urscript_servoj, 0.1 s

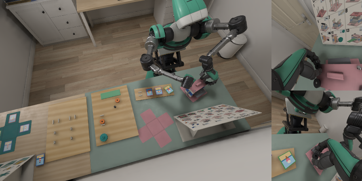R joints 107 34 -76 70 127 -107 -84, 517 -134 154, 0 0 -100, -66 75 1, 17, tips 16 31 124, 23 63 125, 6 63 125, -11 43 56, -22 42 51. L joints 142 16 -119 96 94 -89 117, 542 63 124, 0 0 -100, -68 -73 0, 18, tips 16 -29 124, 24 -62 125, 6 -62 125, -10 -43 56, -22 -42 51. Torso joints 173. Base. Camera 888 -566 1021, -43 8 -90, 25 97 -4
servoj([1.8733, 0.6020, -1.3264, 1.2233, 2.2202, -1.8668, -1.4628]) # right
rq_move(209) # right
set_thumb([0.016, 0.031, 0.124]) # right
set_index([0.023, 0.063, 0.125]) # right
set_middle([0.006, 0.063, 0.125]) # right
set_ring([-0.011, 0.043, 0.056]) # right
set_little([-0.022, 0.042, 0.051]) # right
servoj([2.4812, 0.2736, -2.0799, 1.6802, 1.6357, -1.5514, 2.0420]) # left
rq_move(207) # left
set_thumb([0.016, -0.029, 0.124]) # left
set_index([0.024, -0.062, 0.125]) # left
set_middle([0.006, -0.062, 0.125]) # left
set_ring([-0.010, -0.043, 0.056]) # left
set_little([-0.022, -0.042, 0.051]) # left
set_torso([0.173])
set_base([0.000, 0.000, 0.0000])

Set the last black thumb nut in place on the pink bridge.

servoj([1.8734, 0.6011, -1.3267, 1.2219, 2.2196, -1.8674, -1.4633]) # right
rq_move(250) # right
set_thumb([0.017, 0.047, 0.119]) # right
set_index([0.022, 0.054, 0.122]) # right
set_middle([0.006, 0.055, 0.122]) # right
set_little([-0.021, 0.041, 0.052]) # right
servoj([2.4790, 0.4645, -2.0450, 1.8551, 1.4675, -1.3241, 1.6712]) # left
rq_move(247) # left
set_thumb([0.016, -0.039, 0.122]) # left
set_index([0.022, -0.056, 0.123]) # left
set_middle([0.006, -0.058, 0.123]) # left
set_little([-0.021, -0.041, 0.051]) # left
set_base([0.000, 0.000, -0.0001])
